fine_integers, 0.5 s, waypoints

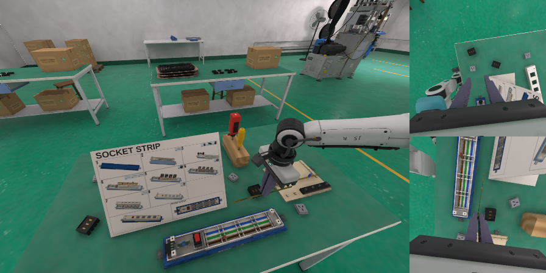R 401 -304 905, 1 -1 -100, 100 1 1, 5. L 349 340 1107, 0 0 -100, 100 1 0, 40. Base. Camera 154 -21 1388, 77 -19 -61, -24 -97 0
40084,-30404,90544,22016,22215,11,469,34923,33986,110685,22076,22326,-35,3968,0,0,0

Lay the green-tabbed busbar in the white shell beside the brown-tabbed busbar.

33911,-19504,89243,22065,22278,36,0,34931,33989,110667,22074,22321,-36,3969,-2,5,5
